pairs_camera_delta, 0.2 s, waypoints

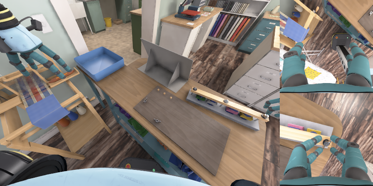R 688 92 503, 5 51 86, 95 24 -20, 20, tips 18 -18 131, 19 17 131, -19 18 131, -19 -18 131. L -324 -78 337, 0 62 78, 99 8 -7, 112, tips 19 66 131, 19 -66 131, -19 -66 131, -19 66 131. Base. Camera 578, 0 -62 -78

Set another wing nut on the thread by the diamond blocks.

R: position x=-4 y=+10 z=-3 rotation rx=-7.4 ry=-1.9 rz=+1.5 grip=+2 thumb thumb_x=+0 thumb_y=+0 thumb_z=+0 index index_x=+0 index_y=+0 index_z=+0 middle middle_x=+0 middle_y=+1 middle_z=+0 ring ring_x=+0 ring_y=-1 ring_z=+0 | L: position x=+0 y=+0 z=+1 rotation rx=+0.0 ry=+0.0 rz=+0.0 | base forward=+0 left=+1 turn_left=+0.0
